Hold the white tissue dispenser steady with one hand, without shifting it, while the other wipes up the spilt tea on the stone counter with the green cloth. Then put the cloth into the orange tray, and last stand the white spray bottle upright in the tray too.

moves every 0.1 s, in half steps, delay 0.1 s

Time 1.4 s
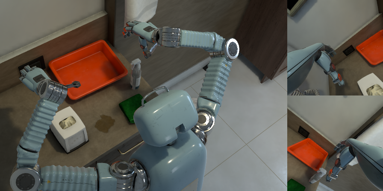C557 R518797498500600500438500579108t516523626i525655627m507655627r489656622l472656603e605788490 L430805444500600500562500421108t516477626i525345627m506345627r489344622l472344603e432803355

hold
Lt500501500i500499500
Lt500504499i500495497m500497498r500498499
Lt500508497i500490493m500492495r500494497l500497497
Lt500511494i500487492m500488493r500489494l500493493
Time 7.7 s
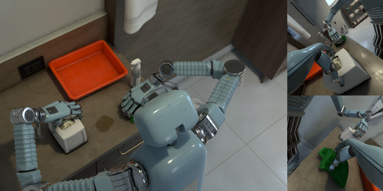C557 R524880470500600500421500439051t516554628i525622627m506623627r489623622l473627607e624822487 L450857436499600499422498438108t516476627i525351628m506349628r489353622l472350606e436844353

Rt500505500i500495500m500495500r500495500l500496500 Lt500495501i500503499r500504500
Rt500499500i500495500m500495500r500495500l500496500 Lt500507498i500498499m500500499
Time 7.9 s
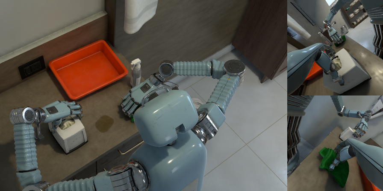C557 R524880470500600500421500439047t516556628i525619627m506620627r489620622l473624606e624822487 L450857436499600499422498438103t516473628i525354628m506353628r489353622l473354607e436843353

Ri500495500m500495500r500495500l500496500 Lt500505499i499500500r500501500l500501500
Ri500495500m500495500r500495500l500496500 Lt500501500i500502501m500501500r500501500
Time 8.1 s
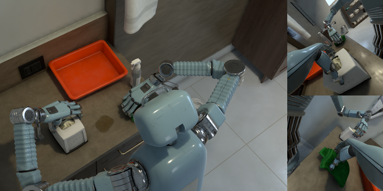C557 R524880470500600500421500439044t516556628i525616627m506617627r489617622l473622606e624822487 L450857436499600499422498438107t516477627i525353628m506353627r489355622l473354606e436844353

Ri500495500m500495500r500495500l500496500 Lt500494501i500505501m500503501r500502501
Ri500495500m500495500r500495500l500496500 Ll500499500
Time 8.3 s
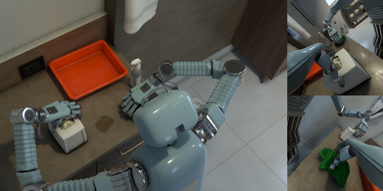C557 R524880470500600500421500439042t516555628i525614627m506614627r489615622l473619606e624822487 L450857436499600499422498438107t516477627i525354628m506354627r489355622l473355607e436844353

Ri500495500m500495500r500495500l500496500 Ll500501500
Ri500495500m500495500r500495500l500495500 Li500504501m500502500l500502500
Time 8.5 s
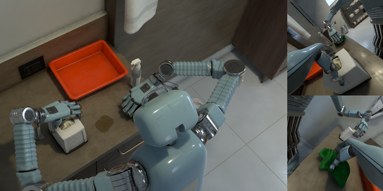C557 R524880470500600500421500439040t516555628i525611627m506612627r489612622l473617606e624822487 L450857436499600499422498438103t517475627i525355628m506355628r489356623l473354606e436844353

Ri500495500m500495500r500495500l500495500 Lt500497501m500503500
Ri500495500m500495500r500495500l500495500
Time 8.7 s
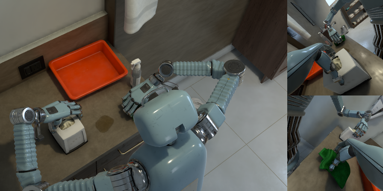C557 R524880470500600500421500439038t516555628i525609627m506609627r489609622l473614606e624822487 L450857436499600499422499438104t516476627i525356628m506355628r489356623l473356607e436843353

Ri500495500m500495500r500495500l500495500 Lt500495501m500502500r500501500
Ri500495500m500495500r500495500l500495500 Li500503500
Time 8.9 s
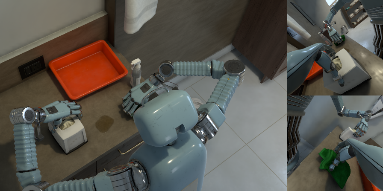C557 R524880470500600500421500439036t516554628i525607627m506607627r489606623l473611606e624822487 L450857436498600499422498438105t516476627i525356628m506355628r489356623l473356607e436843353

Ri500495500m500495500r500495500l500495500
Ri500495500m500495500r500495500l500495500
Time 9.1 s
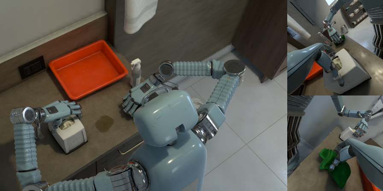C557 R524880470500600500421500439034t516554628i525605628m507605627r489604623l473608606e624822487 L450857436498600498422498438105t516476626i525356628m506355627r489355623l473356607e436843353

Ri500495500m500495500r500495500l500495500
Ri500494500m500495500r500495500l500495500
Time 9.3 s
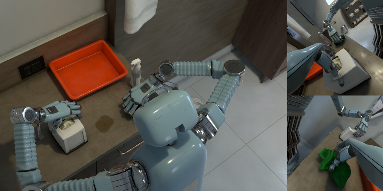C557 R524880470500600500421500439032t516554628i525603628m507603627r489601623l473604606e624822487 L450857436498600498422497438105t516476626i525355628m506355627r489355622l473356607e436843353

Ri500494500m500495500r500495500l500495500
Rt500493499i500500499m500494500r500495499l500495500
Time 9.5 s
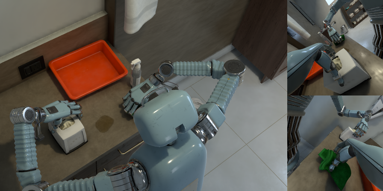C557 R524880470500600500421500439031t516553630i525601628m507601628r489599623l472601606e624821487 L450857436498600498422497438105t516476626i525355628m506355627r489355622l473356607e436843353

Rm500495500r500495499l500495500
Rm500495500r500495500l500495500
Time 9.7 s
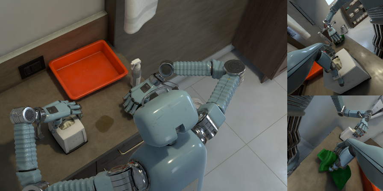C557 R524880470500600500421500439031t516551629i525599628m507599627r489597623l472599606e624822487 L450857436498600498422497438105t516476626i525355628m506355627r489355622l473356607e436843353

Rm500494499r500495500l500495500
Rm500494500
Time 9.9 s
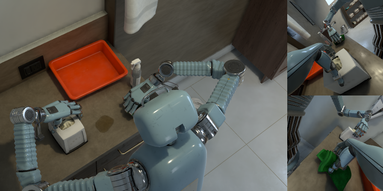C557 R524880470500600500421500439036t516546628i525601627m507596628r489593623l472595606e624822487 L450857436498600498422497438105t516476626i525355628m506355627r489355622l473356607e436843353

Rm500494500
Rt500525500i499498500m500499500r499500500l500502500
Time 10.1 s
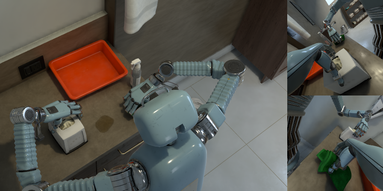C557 R524880470500600500421500439035t516546628i525601627m507593628r489591623l472593606e624822487 L450857436498600498422497438105t516476626i525355628m506355627r489355622l473356607e436843353

Rt500535497i499496500m499499499l500502500
Rt501535495i499495499m499498498l500501500
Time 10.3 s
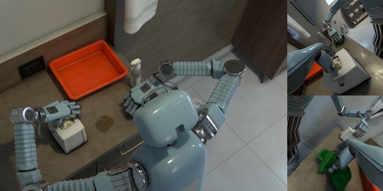C557 R524880470500600500421500439028t516553629i525601627m507594628r489592623l472594606e624821487 L450857436498600498422497438105t516476626i525355628m506355627r489355622l473356607e436843353

Rr500498499
hold
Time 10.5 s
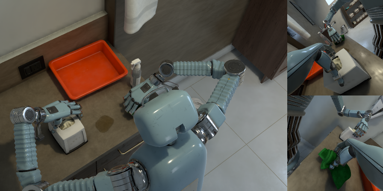C557 R524880470500600500421500439021t515563629i525601627m507598628r488594623l472594606e624821487 L450857436498600498422497438105t516476626i525355628m506355627r489355622l473356607e436843353

R500502500r501497499
R500492500t501519495
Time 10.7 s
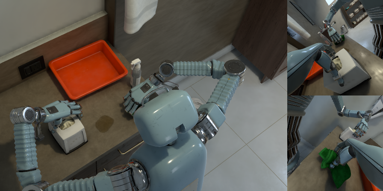C557 R524880470500600500421500438020t515563629i525602627m507599628r488594623l472594606e624821487 L450857436498600498422497438105t516476626i525355628m506355627r489355622l473356607e436843353

R498480499
R486466492498502499500r500498499
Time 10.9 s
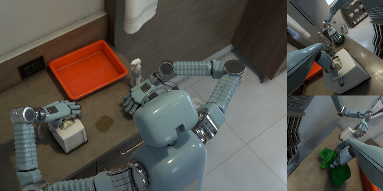C557 R524878470500600500421500438020t515564629i525602627m507599628r489594623l472594606e624821487 L450857436498600498422497438105t516476626i525355628m506355627r489355622l473356607e436843353

R472458485500504500500
R452472471501508498500e464496519
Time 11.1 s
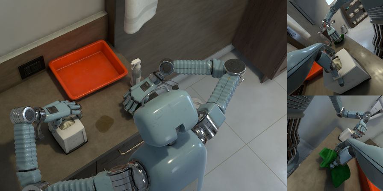C557 R522874469500600500421499439020t515564629i525602627m507599628r489595623l472594606e622820488 L450857436498600498422497438105t516476626i525355628m506355627r489355622l473356607e436843353

R433490461501510498500e446508528
R421498457500510500500r500498499e434520530
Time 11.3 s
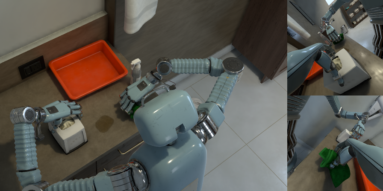C557 R518872467500600500419500441020t515564629i525602627m507599628r488595623l472594606e620820489 L450857436498600498422497438105t516476626i525355628m506355627r489355622l473356607e436843353

R421498457500510500500e426520528
R424498456500510500500e425514525
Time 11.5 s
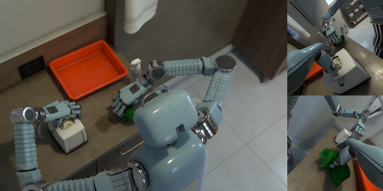C557 R507872461501600500417500445020t515564629i525602627m507599628r488596623l472594606e608823494 L450857436498600498422497438105t516476626i525355628m506355627r489355622l473356607e436843353

R431500460501510503500
R449500472501508503500r500498499
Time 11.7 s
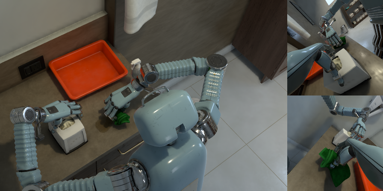C557 R499872456501600500415500447020t514564629i525602627m507599628r488596623l472594606e599825496 L450857436498600498422497438105t516476626i525355628m506355627r489355622l473356607e436843353

R468498483
R484500491
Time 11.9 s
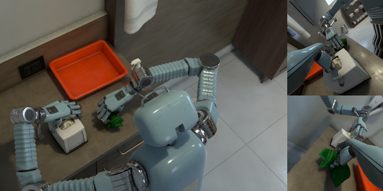C557 R494872453500600500414500449020t514564629i525602627m507599628r488596623l472594606e595826497 L450857436498600498422497438105t516476626i525355628m506355627r489355622l473356607e436843353

Lt500494502i499504501r500501500
R500500500500502500500
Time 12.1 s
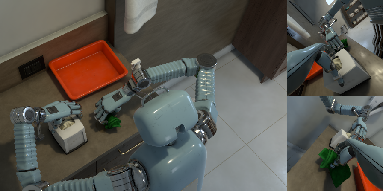C557 R493872452500600500414500449020t514564629i525602627m507599628r488597623l472594606e595826497 L450857436498600498422497438105t516476626i525355628m506355627r489355622l473356607e436843353

hold
R502500501501502498500
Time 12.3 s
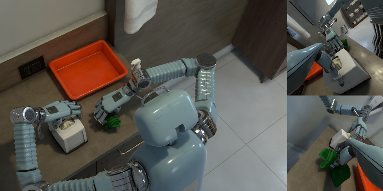C557 R493872452499600499413499450020t514564629i525602627m507599628r488597623l472594606e595826497 L450857436498600498422497438104t516476627i524355628m506355627r489355622l473356607e436843353

hold
hold
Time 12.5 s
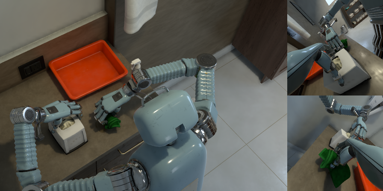C557 R493872452500600500413500450020t514564629i525602627m507599628r488597623l472594606e595826497 L450857436498600498422497438104t516476627i524355628m506355627r489355622l473356607e436843353

R500516500
R500534500t503524493i499491498m500490497
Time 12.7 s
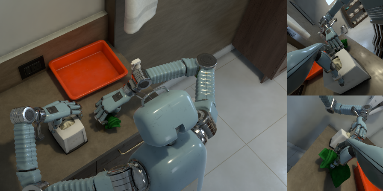C557 R493872452500600500413500450020t514564629i525602627m507599628r488597623l472594606e595827497 L450857436498600498422497438104t516476627i524355628m506355627r489355622l473356607e436843353

R492538507t504530490i498487497m499488497r500496499
R480530512t504532489i498486496m499487496
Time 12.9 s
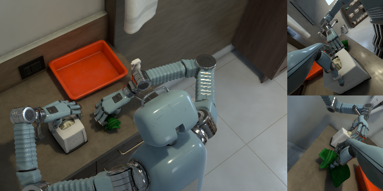C557 R493877453500600500413500450019t514565629i525601627m507600628r488597623l472594606e594829497 L450857436498600498422497438104t516476627i524355628m506355627r489355622l473356607e436843353

R459516500
R446506486
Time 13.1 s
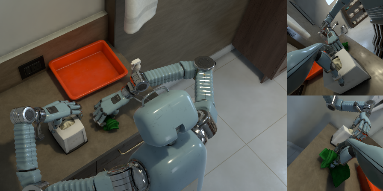C557 R489879454500600499413500450017t514566628i525600627m506600628r488597623l472594607e590831497 L450857436498600498422497438104t516476627i524355628m506355627r489355622l473356607e436843353

R464504466
R492504452
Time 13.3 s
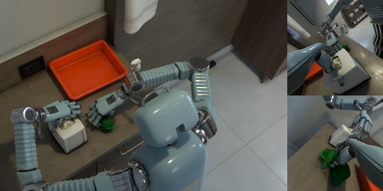C557 R485879452500600499413500450017t514566628i525600627m507600628r488597623l472594607e587832497 L451857436498600498422497438104t516476627i524355628m506355627r489355622l473356607e436843353

R516504454
R532504470
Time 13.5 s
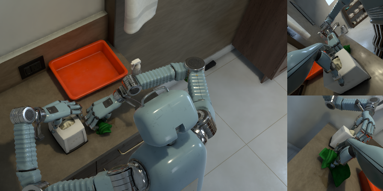C557 R484879446500600500413500450017t514566628i525600627m507600628r488597623l472594607e584833497 L450857436498600498422498438104t516476627i524355628m506355627r489355622l473356607e436843353

R549504497
R558504523
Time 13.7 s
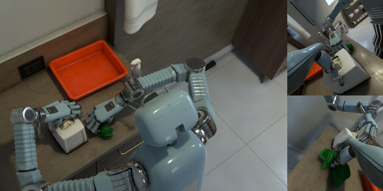C557 R487879444499600500413499450017t514566628i525600627m507600628r488597623l472594607e589833497 L450857436498600498422498438104t516476627i524355628m506355627r489355622l473356607e436843353

R545504538
R522504544
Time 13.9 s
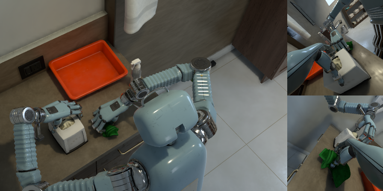C557 R493879447499600500413499450017t514567628i525600627m507600628r488597623l472594607e595831496 L450857436498600499422498438104t516476627i524355628m506355627r489355622l473356607e436843353

R492504548e502488501
R467504548e475496504
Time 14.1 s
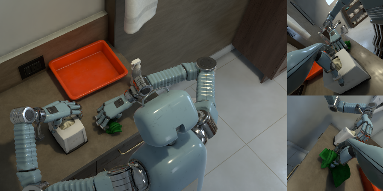C557 R495879451499600500413499450017t514567628i525600627m507600628r488597623l472594607e597830496 L450857436498600498422498438104t516476627i524355628m506355627r489355622l473356607e436843353

R445504529e449506506
R436504504
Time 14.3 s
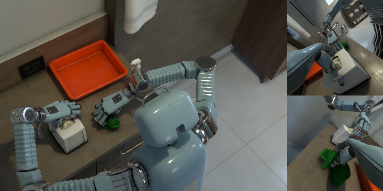C557 R490879457500600499413499450017t514566628i525600627m507600628r488597623l472594607e591830497 L451857436498600498422497438104t516476627i524355628m506355627r489355622l473356607e436843353

R450502484
R472502469
